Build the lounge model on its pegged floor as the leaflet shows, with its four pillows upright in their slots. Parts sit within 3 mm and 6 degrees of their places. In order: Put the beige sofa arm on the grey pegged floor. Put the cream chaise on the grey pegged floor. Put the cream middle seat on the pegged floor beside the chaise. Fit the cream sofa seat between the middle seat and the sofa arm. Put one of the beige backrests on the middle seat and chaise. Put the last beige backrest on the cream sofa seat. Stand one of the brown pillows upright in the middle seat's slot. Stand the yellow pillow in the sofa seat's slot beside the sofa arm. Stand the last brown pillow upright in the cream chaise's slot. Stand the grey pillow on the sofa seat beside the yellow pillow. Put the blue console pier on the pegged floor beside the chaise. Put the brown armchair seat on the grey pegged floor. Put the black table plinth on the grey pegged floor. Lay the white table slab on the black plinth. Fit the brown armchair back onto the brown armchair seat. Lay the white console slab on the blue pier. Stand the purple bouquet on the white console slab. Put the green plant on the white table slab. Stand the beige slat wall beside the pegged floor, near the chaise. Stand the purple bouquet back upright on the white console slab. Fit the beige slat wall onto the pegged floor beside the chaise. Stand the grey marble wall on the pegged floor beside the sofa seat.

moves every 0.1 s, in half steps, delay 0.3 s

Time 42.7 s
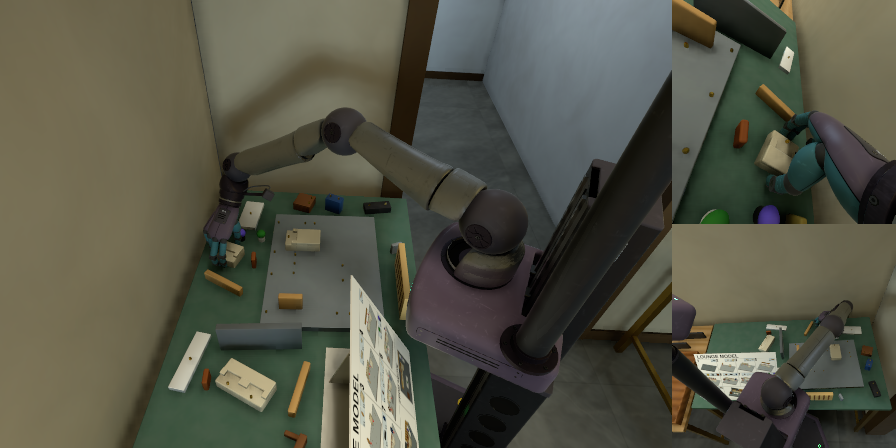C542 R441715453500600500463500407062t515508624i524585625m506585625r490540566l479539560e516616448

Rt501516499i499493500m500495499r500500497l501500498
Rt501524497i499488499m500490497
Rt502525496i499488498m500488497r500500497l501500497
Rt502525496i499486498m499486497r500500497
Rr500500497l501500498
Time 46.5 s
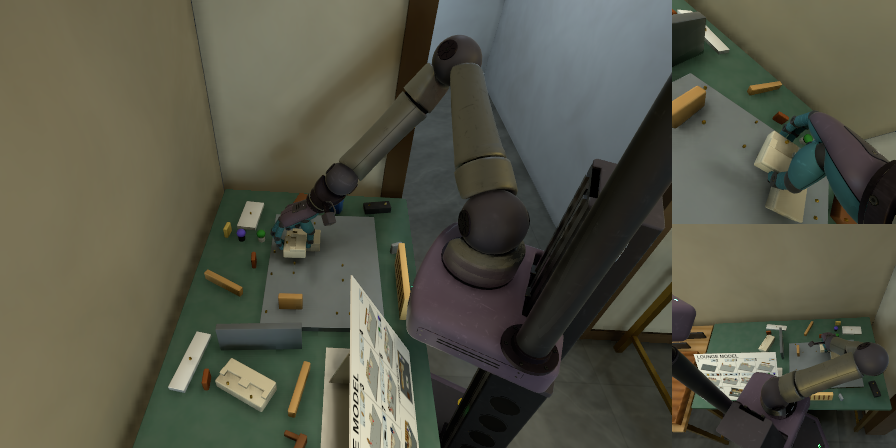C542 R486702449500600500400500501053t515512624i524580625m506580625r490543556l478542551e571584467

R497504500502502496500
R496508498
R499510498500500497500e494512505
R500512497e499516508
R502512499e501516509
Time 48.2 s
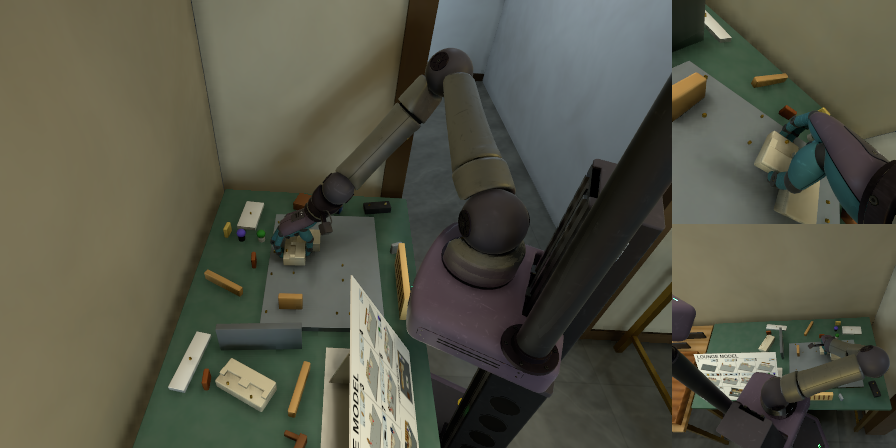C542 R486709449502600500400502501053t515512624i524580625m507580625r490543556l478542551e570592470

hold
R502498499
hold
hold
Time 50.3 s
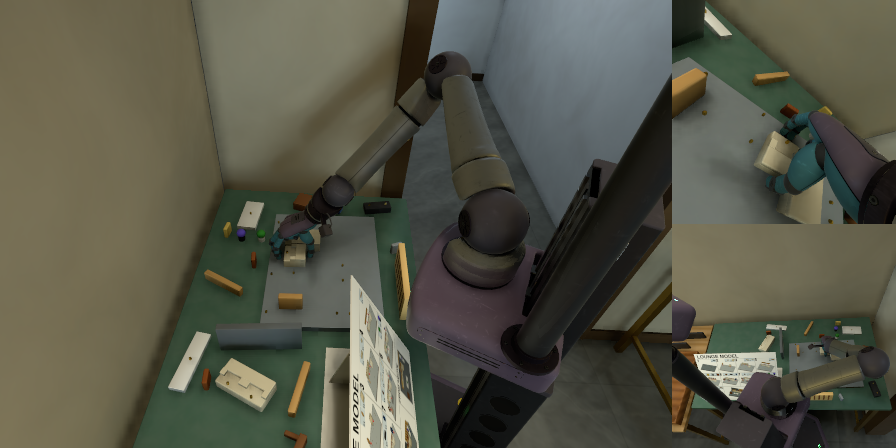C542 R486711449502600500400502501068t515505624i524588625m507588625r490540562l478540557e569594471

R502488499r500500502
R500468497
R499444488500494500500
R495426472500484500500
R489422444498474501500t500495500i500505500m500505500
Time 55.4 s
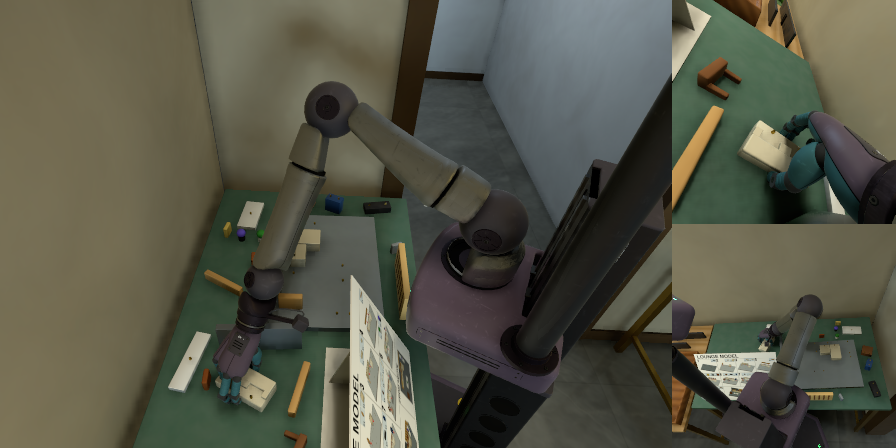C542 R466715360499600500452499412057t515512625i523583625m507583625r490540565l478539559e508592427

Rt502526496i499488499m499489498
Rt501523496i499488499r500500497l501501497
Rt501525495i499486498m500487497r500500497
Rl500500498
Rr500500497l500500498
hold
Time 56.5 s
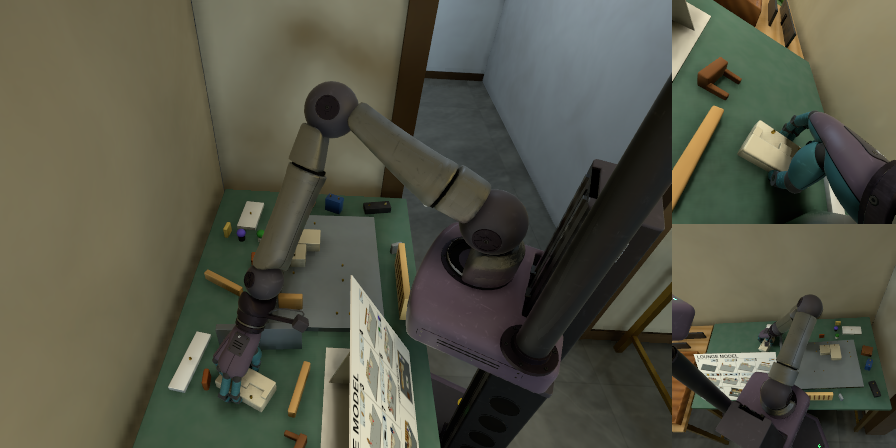C542 R466715360499600500452499412052t515514624i524581625m507581625r490541558l479541553e508592427

R509428509500534500500t502522496m499489498
R513424511500540500500t502521497i499489499r500501499
R519426516500542500500
R524428522502544499500e554452527
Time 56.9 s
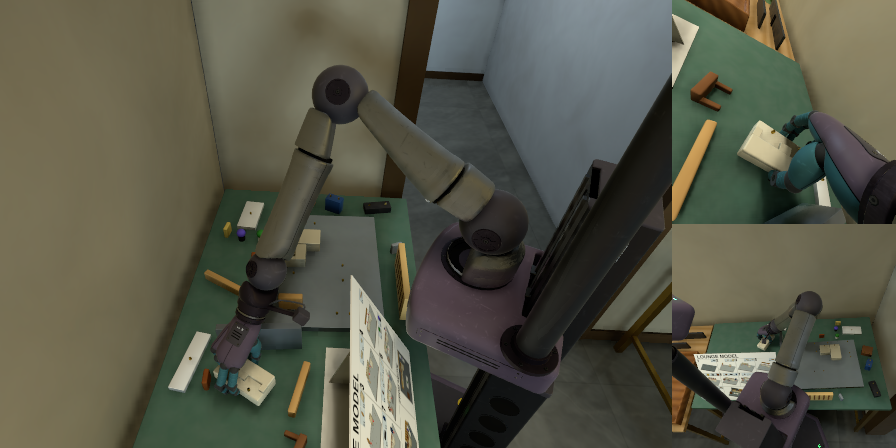C542 R466705360499600500444499417053t515514624i524581625m507581625r490542557l478542551e511584426

R533436533502544499500e560462538
R541444540500544500500e560470543
R548458547500544500500t501523496r500501500e559482548
R550470553500546500500
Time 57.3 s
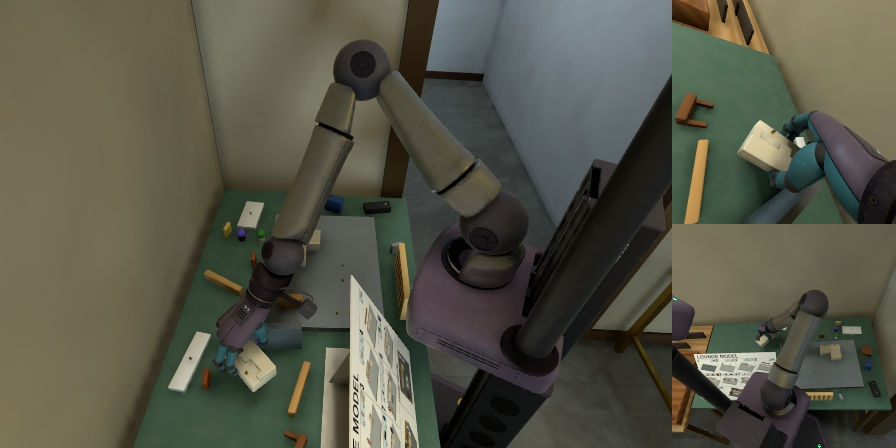C542 R469692363500600500424500434053t515513625i524581625m506581625r490542556l478542551e520575430

R553482556500546500500
R554490557500544500500
R550494560500544500500
R546496563499544498500e543500533
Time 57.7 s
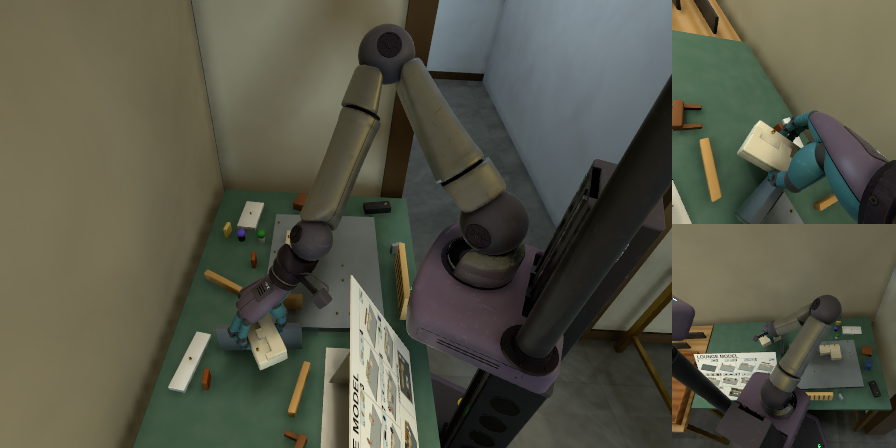C542 R477685371500600500409500458053t515514624i524581625m506581625r490543556l478542551e531571439

R541496567500544500500e543498528
R535496573502542499500e549494527
R528496591502530499500e569486527
R519496609
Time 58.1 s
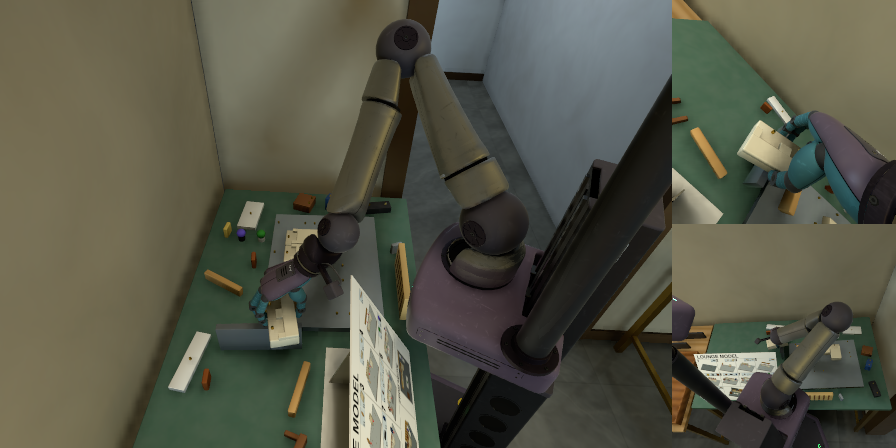C542 R485684382500600500401500484053t515514624i524581625m506581625r490543556l478542551e539571446

R509496622
R497500626
R488512624
R485530617e538522532
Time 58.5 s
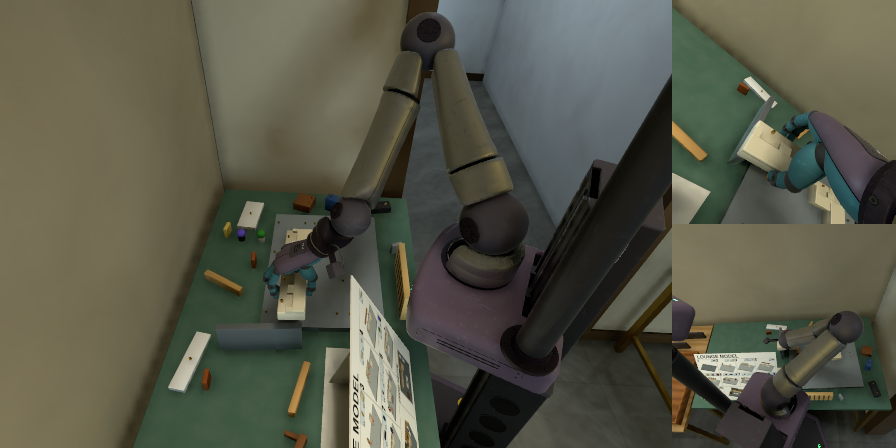C542 R489684399500600500400500501053t515514624i524581625m506581625r490543556l478542551e551569451

R487550591
R493564562
R496560532
R501546514
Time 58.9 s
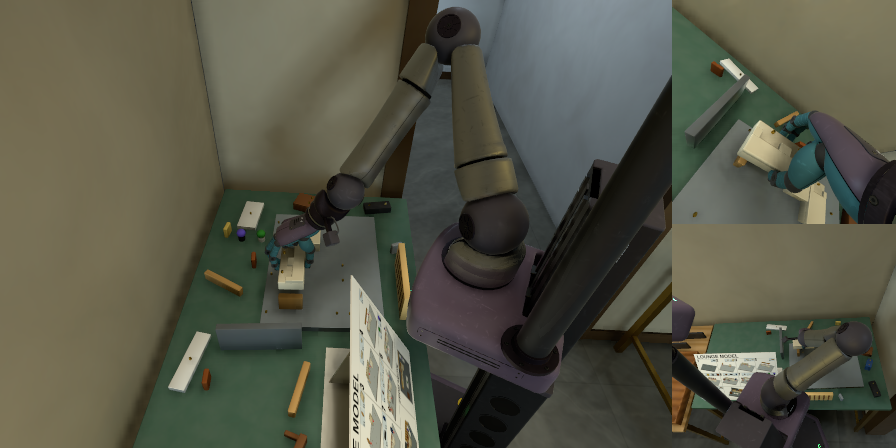C542 R487687420501600500400501501053t515514624i524581625m506581625r490543556l478542551e562568454

R502526503
hold
hold
hold
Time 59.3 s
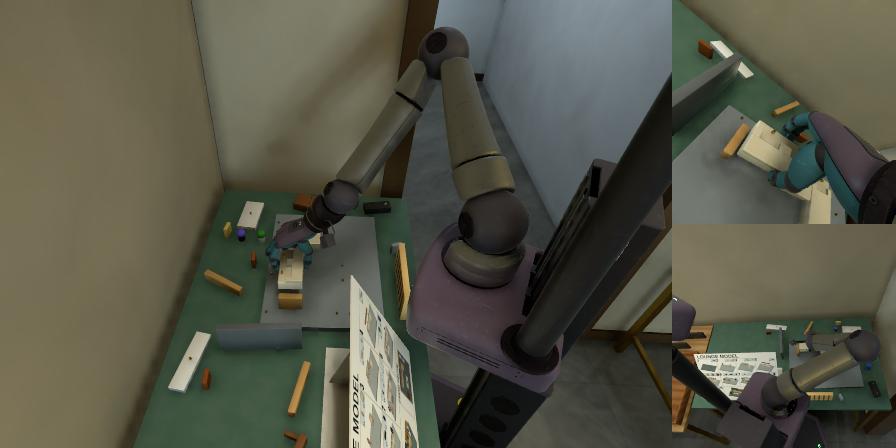C542 R486697427501600500400501501053t515514624i524581625m506581625r490543556l478542551e562579463

hold
hold
R500498497
hold
R500498497
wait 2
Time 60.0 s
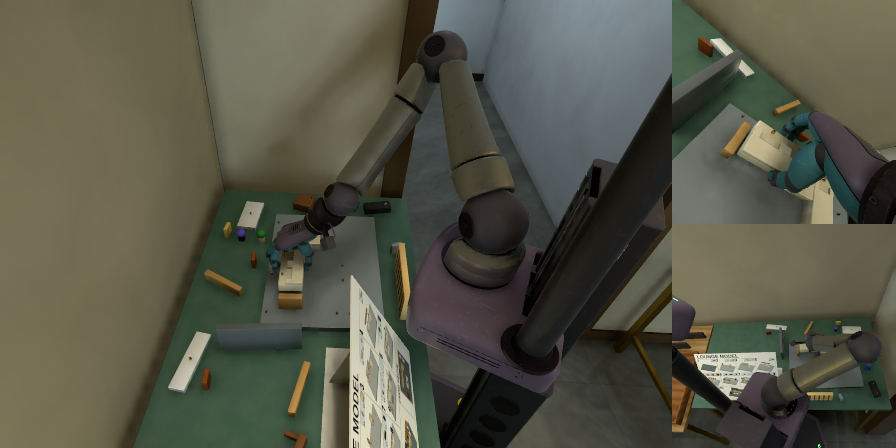C542 R486698426500600500400500501053t515514624i524581625m506581625r490543556l478542551e562581464

R502500499
R502502499499500498500
R502506499
R502508499t500523496i499488499m500489498
R502510499
R502510499
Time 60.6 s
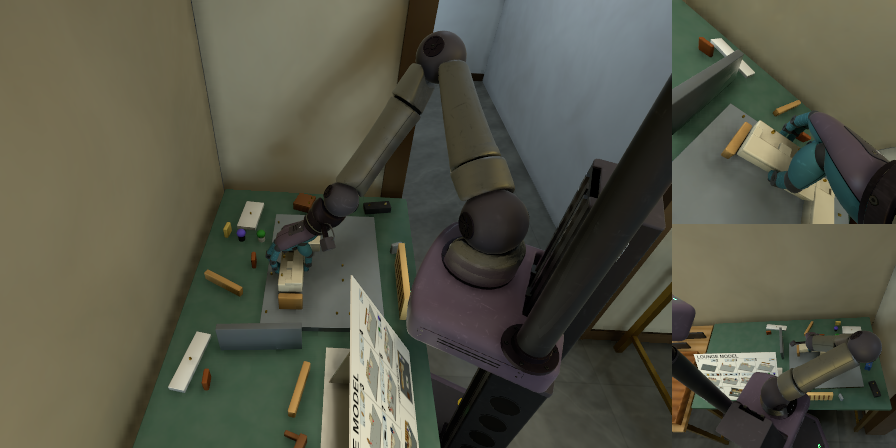C542 R486699426501600500400501501053t515514624i524581625m506581625r490543556l478542551e562581464

R502510499
R502510499
R502512499
R502512499
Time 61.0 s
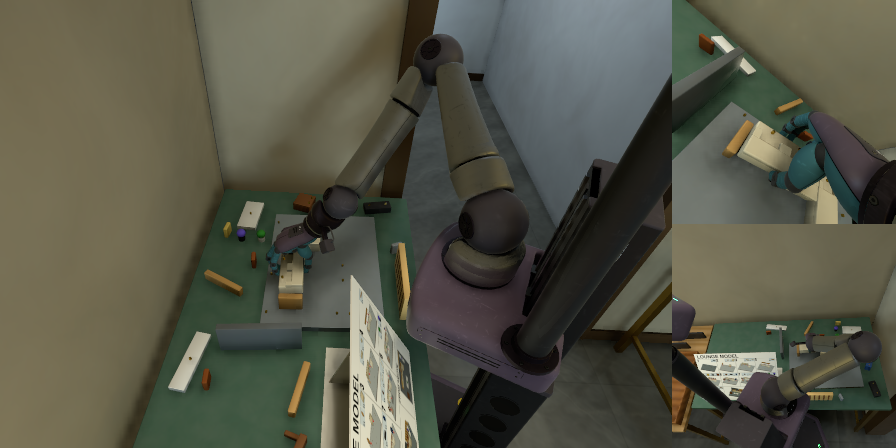C542 R486701426501600500400501501053t514514624i524581626m506581625r490543556l478542551e561583465

R502512499t502522497
R502510499e500518507
R502510499e500518507
R503510500e500518507
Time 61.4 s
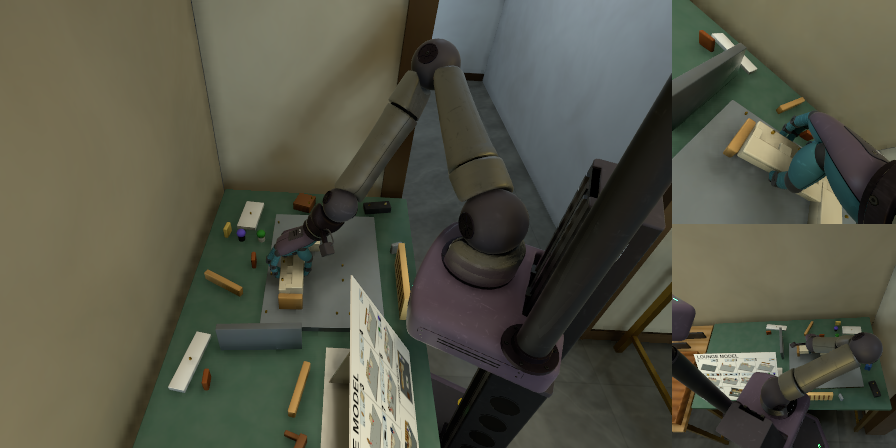C542 R486703426501600500400501501053t514514624i524581626m506581625r490543556l478542551e561586466

R502510499t503523496e500516507
R502512499
R502512499
R502512499
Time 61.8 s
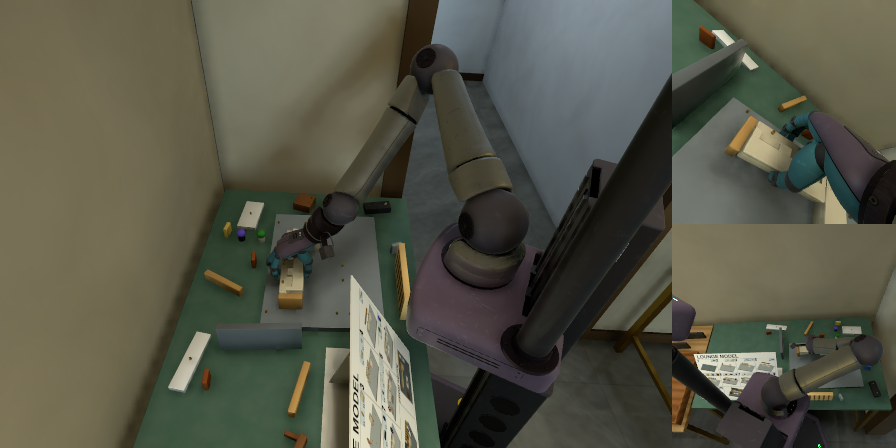C542 R486705426501600500400501501053t514513625i524581626m506581625r490543556l478542551e561589467

R503510500
R500510500
R500510500
R502512499
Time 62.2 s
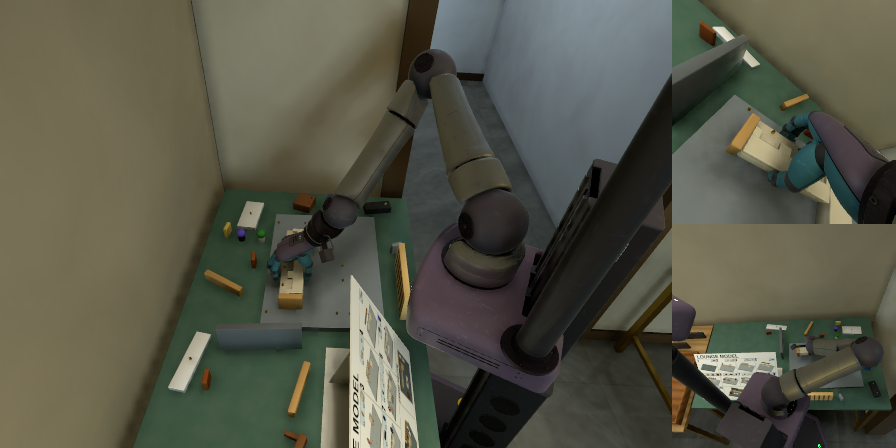C542 R486708426501600500400501501053t515513625i524581626m506581625r490543556l478542551e561592469

R502510499
R502510499
R502508499
R502498499
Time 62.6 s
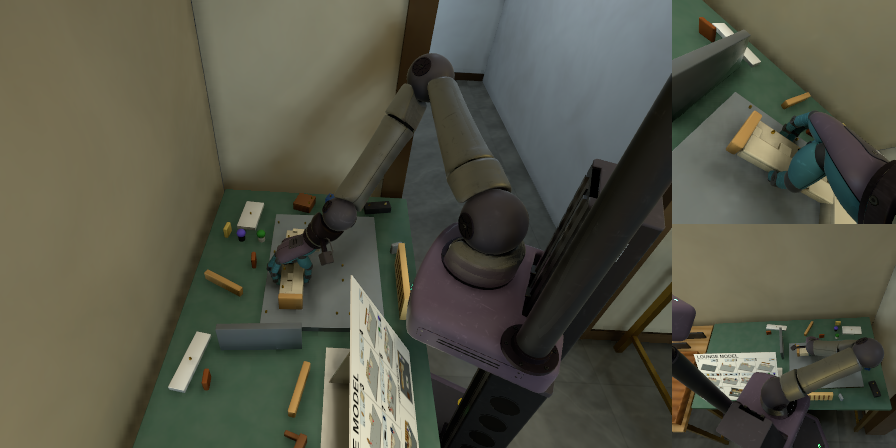C542 R486710426501600500400501501053t515513625i524581626m506581625r490543556l478542551e560595470

hold
hold
hold
hold
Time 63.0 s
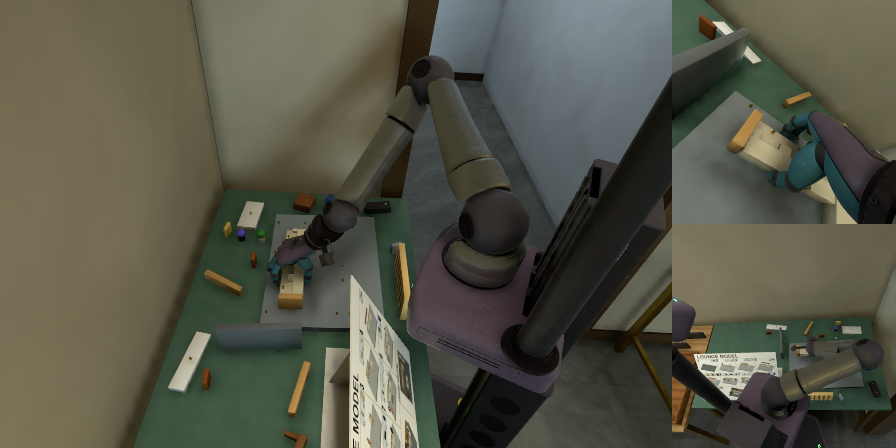C542 R486711426501600500400501501053t515513625i524581626m506581625r490543556l478542551e560596470

hold
Rt501520497i499490499m500491498
Rt501508499i500496499m500496499
Rt500499500i500501500m500501500
Rt500497500i500503500m500503500
Rt500496500i500505500m500505500
Rt500493500i500507500m500507500r500498503l501498502
Rt500495500i500504500m500504500r500497504l500499503
Rr500498507l501498506
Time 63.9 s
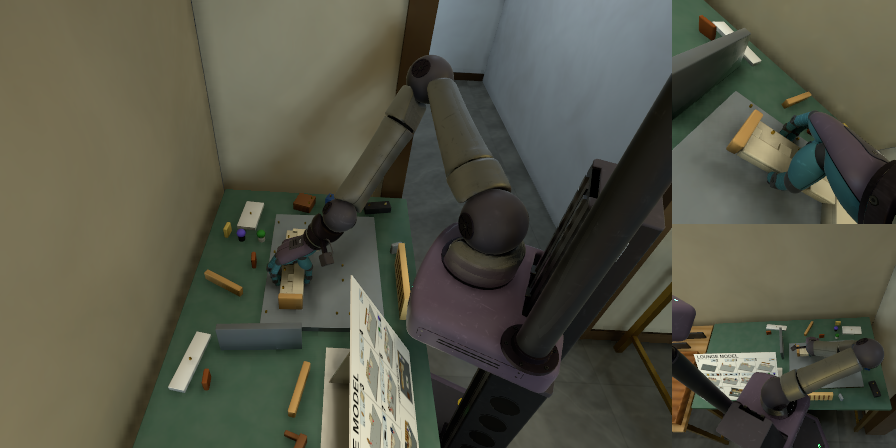C542 R486711426501600500400501501058t515510625i524583625m507583625r490543556l478542551e560596470

Rl500499504
Rt500501500r500500504
Rr500500502l500500502
Rr500500502
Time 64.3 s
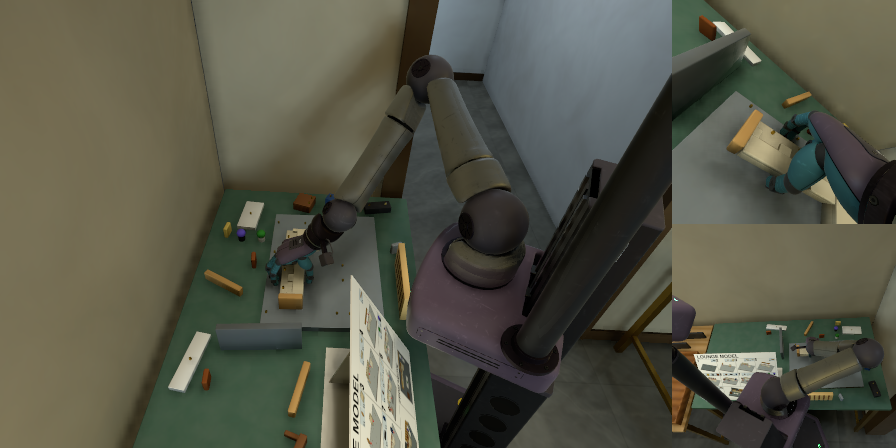C542 R486711426501600500400501501068t515505625i524588625m507588625r490540562l479540556e560596470

hold
Rr500500501l500500501
R502498499
R502484499
R500464497
R492452499500492500500
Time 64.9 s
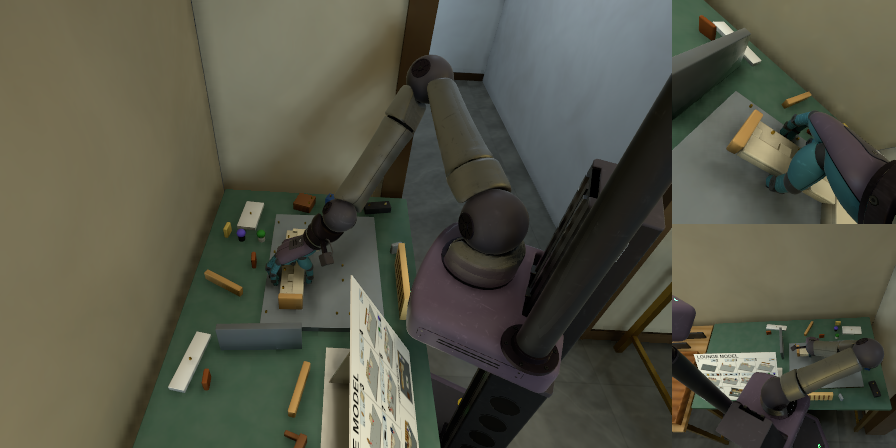C542 R486711426501600500400501501067t515506625i524588625m507588625r490540566l478540559e560596470

R478450501500480500500t500502500i500497500m500496500
R460458502500468500500t500511500i500488500m500488500
R445468503500460500500m500488500
R435480502500458500500t500510500i500489500m500489500
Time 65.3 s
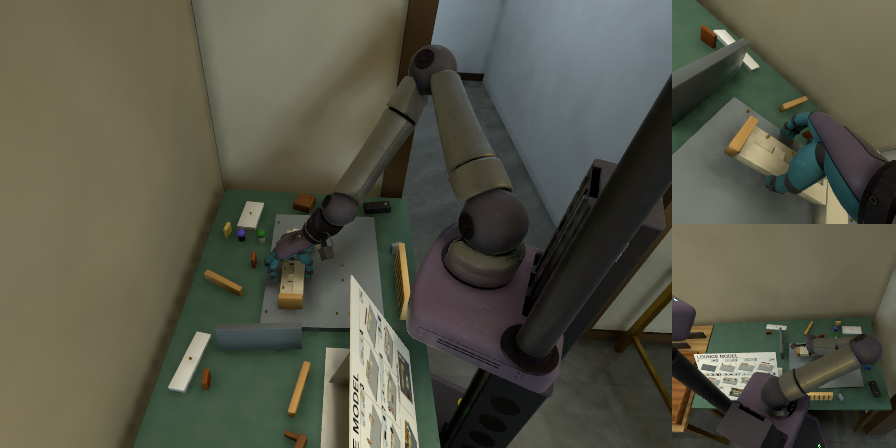C542 R485705426501600500400501498067t515506625i524588625m507588625r490540566l478540559e560589467

R432488502501456502500t500503500m500495500
R432494502501456502500t500503500m500497500
R431496503501456502500t500503500
R431500503500456500500t501504499i500497499m500497499
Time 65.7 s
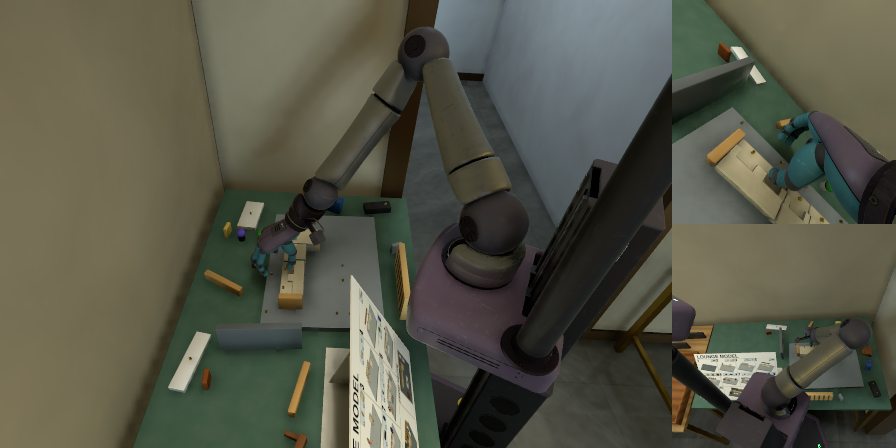C542 R475700427501600500403501475042t515517625i524575626m507574625r490540566l478540559e551578458

R431502503500456500500t500502500i500499500m500499500e431518466
R432504502498456501500t500501500e433528472
R432504502498456501500i500501500m500501500e438538478
R434508504498456501500m500501500
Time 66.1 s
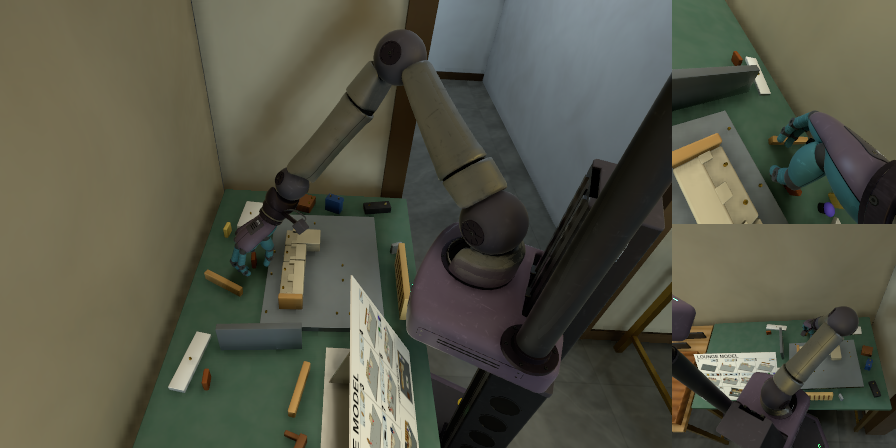C542 R462700427501600501414501449036t515521624i524571625m507571625r490540566l478540559e539577451

R434512504500456500500
R441518503501460502500
R452524502501466502500
R472526503501474502500
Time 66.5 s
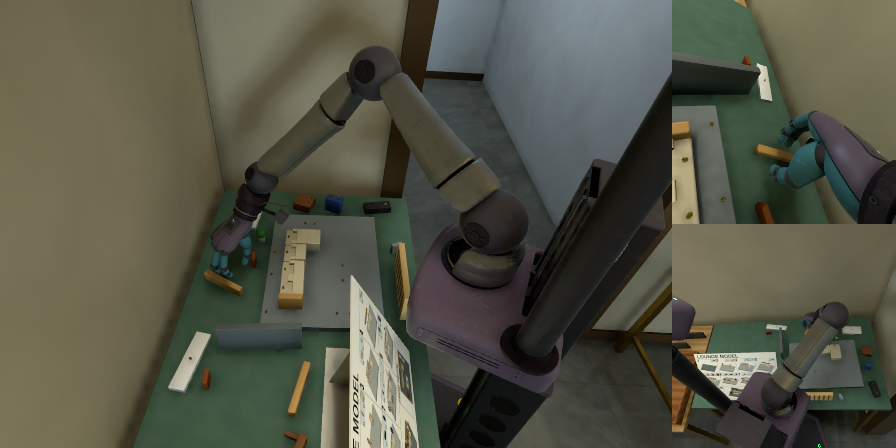C542 R450701428500600500431500428036t515521625i524572625m507572625r490540566l478540559e528583447

R487526502500482500500
R497518500
hold
hold
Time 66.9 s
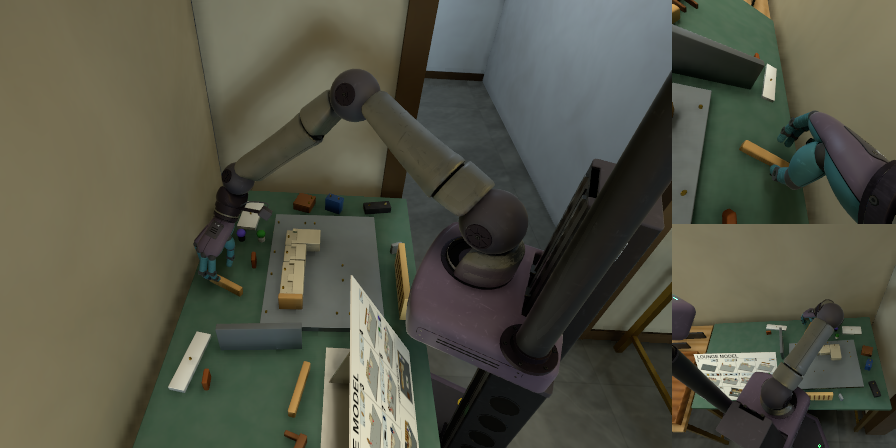C542 R442705428500600501447501415036t515521625i524572625m507572625r490540566l478540559e519594445

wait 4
R501498502
hold
hold
hold
R503512500
R503524500498498501500t500505500i500496500m500495500
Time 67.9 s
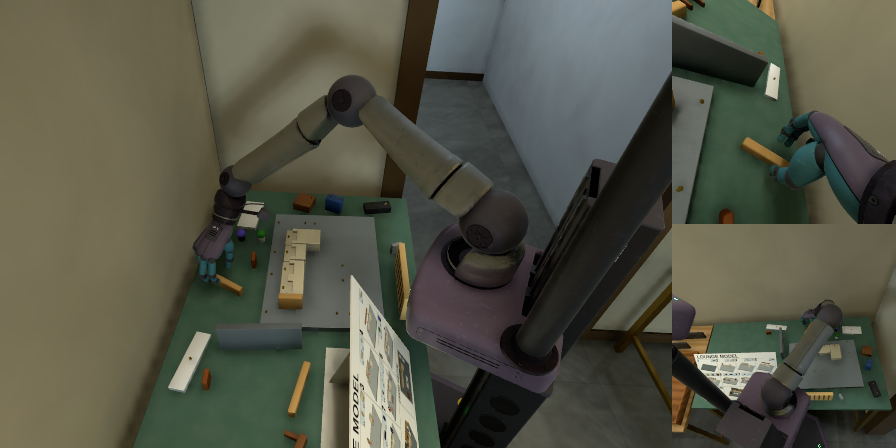C542 R441707429500600500449500414036t515521625i524572625m507572625r490540566l478540559e518597445

R502534499t500506499i500498500m500498500
R502534499t500504500i500497500m500496500
R502528499t501508498i499497499m500497499r500500499l501500500
R503520500t500500501i500498500m500499500r500500501l501500501
R503510500t500505499i500498500m500497499r500500499l501500500
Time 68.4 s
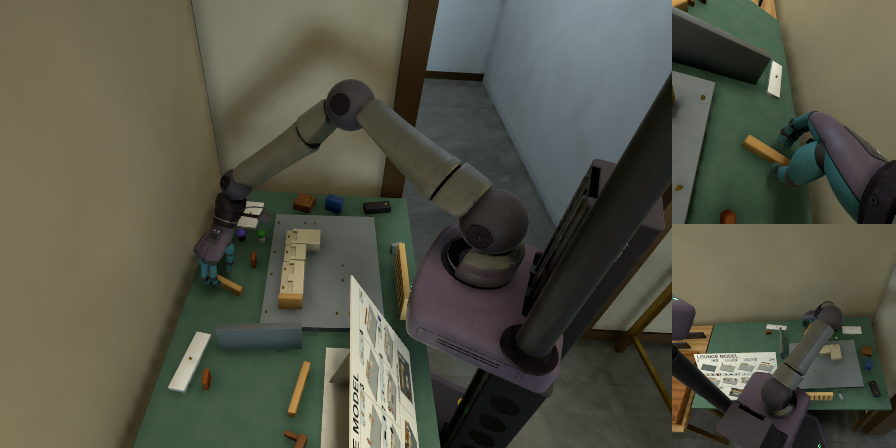C542 R441711428500600500450500413030t515525624i524570625m507569625r490540566l478540559e517600445

Rt499497501i500503501m500501501r500500501
Ri500501500
Rt500503501i500496501m500496501l500500501
Ri500496500
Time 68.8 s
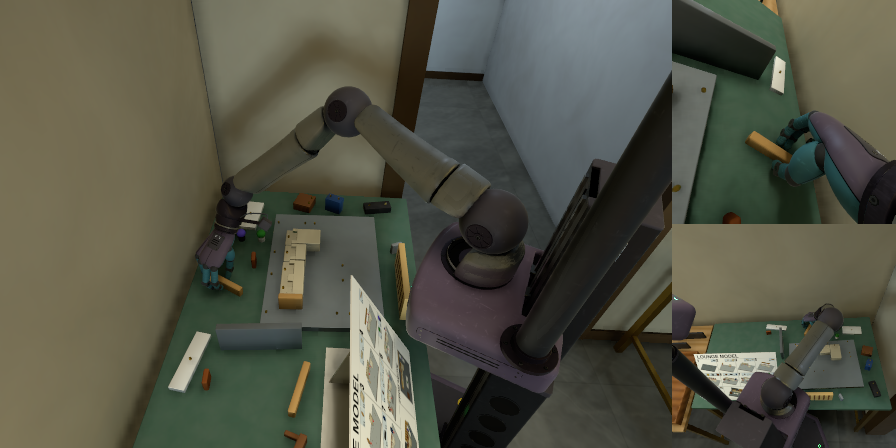C542 R441715428500600500450500413024t515528624i524567625m507567625r490540566l479540559e516603446

Rt500506500i500495500m500494500
Rt500506500i500494500m500494500
Rt500505500m500494500
Rt500500499i500494499m500499499
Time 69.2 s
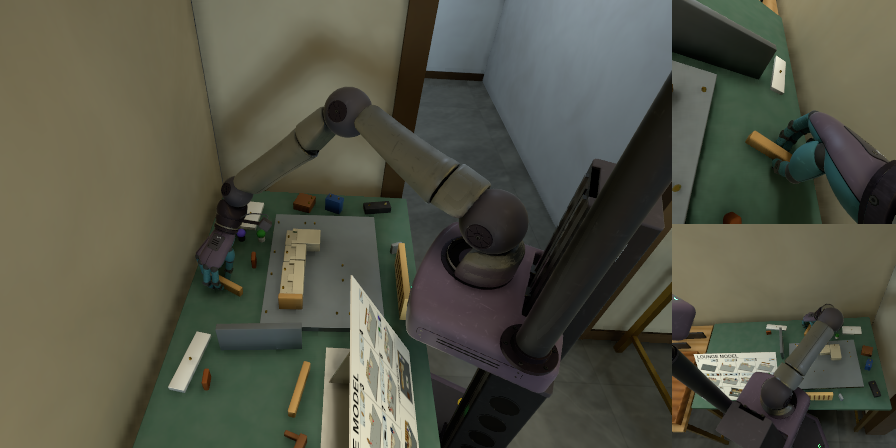C542 R441715428500600500450500413018t515531625i524565626m507563626r490540567l479539560e516604446

Rt500507498i500497499m499496498r500500499l500500499
Rt501516495i499494498m499493497r500500497l500500498
Rt503524492i498492497m499490496l500500497
Rt503526490i498489496m499488495r500500497
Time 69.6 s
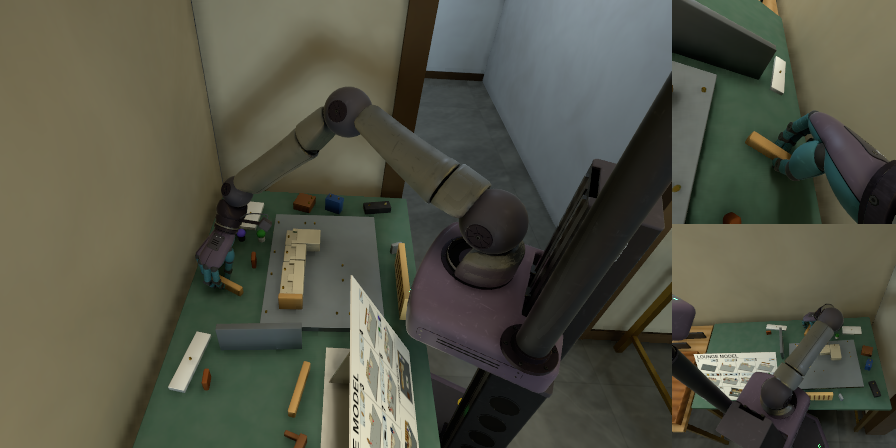C542 R441715428500600500450500413014t515532625i524560626m507561626r490540567l479540560e516603446

Rm499487494r500500497l501500498
Rt502523491r500500497l501501498
Rm500488495r500500497l501501498
Rt502522492r500500497l500500498
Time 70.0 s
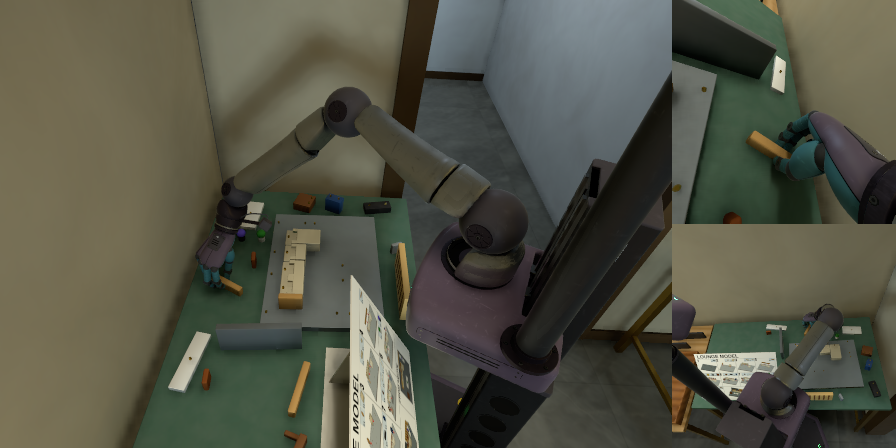C542 R441715429500600500450500413011t515535625i524560626m506560626r490540563l479540557e516604446

Rl500500498
Ri498490496m500489495r500501497l500500498
R502496499t502521492l500501498
R502480499t502520493i498491497l500501498
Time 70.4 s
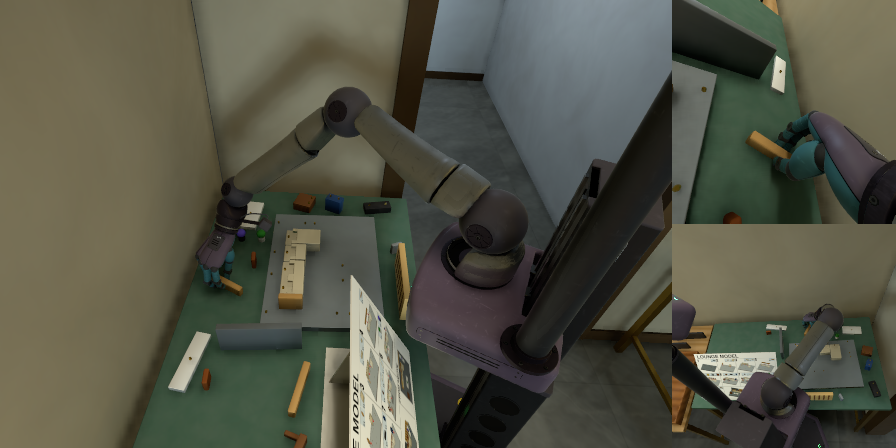C542 R441715428500600500450500413011t515535625i524560626m506560626r490540560l479540554e516604446

R504460502500502500500r499501499
R513446508500512500500l500501499
R523444515500522500500r499501499
R538450525500532500500
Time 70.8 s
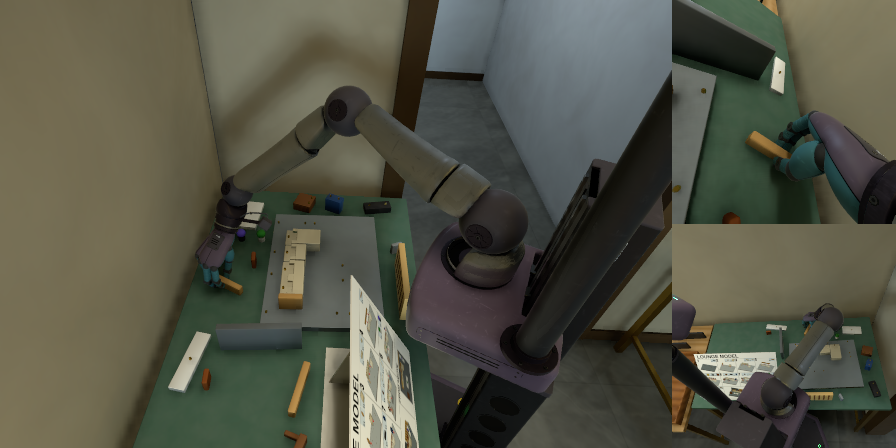C542 R441713428500600500450500413011t515534625i524560625m507560626r490541557l479541552e517603446

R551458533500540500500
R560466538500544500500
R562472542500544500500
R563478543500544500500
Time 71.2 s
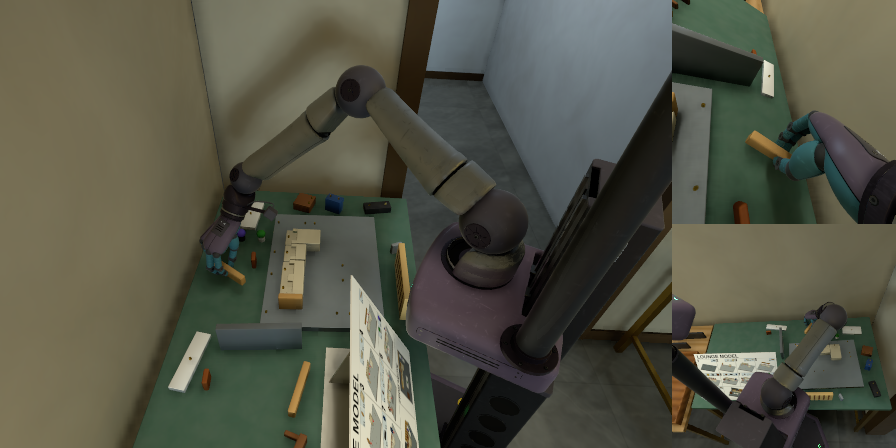C542 R446704432500600500438500421011t515534625i523560625m507560626r490542556l478542551e522593447

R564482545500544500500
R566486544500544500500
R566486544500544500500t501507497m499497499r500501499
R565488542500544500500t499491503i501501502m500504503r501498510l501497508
